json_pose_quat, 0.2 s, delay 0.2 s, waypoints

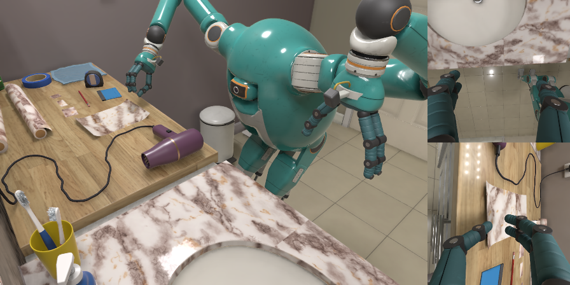R 441 -258 67, 61 44 -66, 67 15 72, 21, tips 0 -20 145, 12 18 147, -12 18 147. L 324 515 222, 7 -1 -100, 1 -100 1, 126, tips 0 75 145, 12 -74 147, -12 -74 147. Camera 777 789 558, -45 -69 -56, -84 54 0
{"right": {"position": [0.441, -0.258, 0.067], "rotation": [0.135, 0.520, 0.748, 0.390], "gripper": 0.021, "thumb": [0.000, -0.020, 0.145], "index": [0.012, 0.018, 0.147], "middle": [-0.012, 0.018, 0.147]}, "left": {"position": [0.324, 0.515, 0.222], "rotation": [0.004, 0.999, 0.004, 0.035], "gripper": 0.126, "thumb": [0.000, 0.075, 0.145], "index": [0.012, -0.074, 0.147], "middle": [-0.012, -0.074, 0.147]}}

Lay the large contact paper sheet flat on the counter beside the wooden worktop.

{"right": {"position": [0.442, -0.260, 0.056], "rotation": [0.135, 0.522, 0.746, 0.391], "gripper": 0.020, "thumb": [0.000, -0.020, 0.146], "index": [0.012, 0.018, 0.146], "middle": [-0.012, 0.018, 0.146]}, "left": {"rotation": [0.007, 0.999, 0.005, 0.035]}}
